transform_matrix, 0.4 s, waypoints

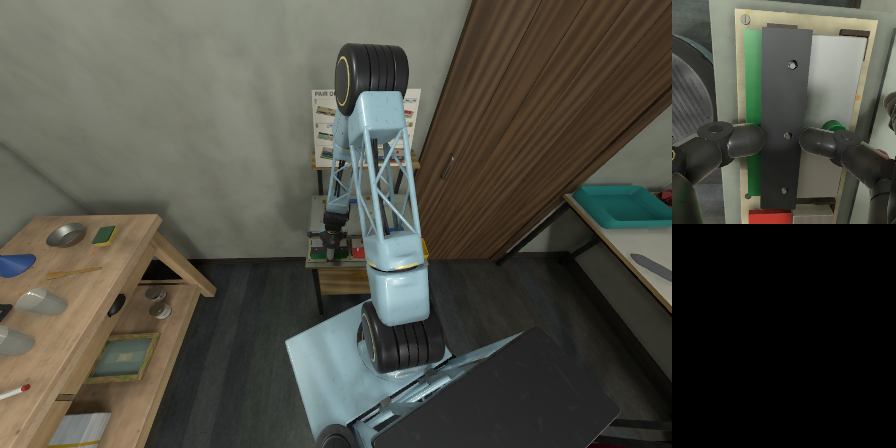R 533 -42 41, 12 7 -99, 91 -40 8, 28, tips 0 -28 158, 30 95 177, 0 23 160, -30 94 177. Camera 9 171 935, 57 -27 -78, -43 -90 0
matrix: 0.393 0.911 0.120 0.533 0.913 -0.403 0.068 -0.042 0.110 0.083 -0.990 0.041; gripper: 0.028; thumb: 0.000 -0.028 0.158; index: 0.030 0.095 0.177; middle: 0.000 0.023 0.160; ring: -0.030 0.094 0.177

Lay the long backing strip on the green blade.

matrix: 0.394 0.911 0.121 0.533 0.913 -0.403 0.068 -0.042 0.111 0.083 -0.990 0.038; gripper: 0.014; thumb: 0.000 -0.021 0.155; index: 0.030 0.094 0.177; middle: 0.000 0.012 0.156
